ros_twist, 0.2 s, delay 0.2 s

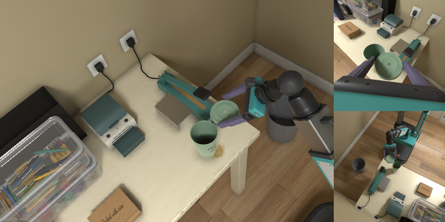R 686 53 978, 60 40 -70, 55 -83 0, 107. Camera 286 465 1919, 49 -24 -83, -67 -72 -19

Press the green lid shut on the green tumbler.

twist: {linear: {x: 0.024, y: 0.168, z: 0.000}, angular: {x: -0.03, y: 0.03, z: -0.19}}
gripper: {position: 0.097}
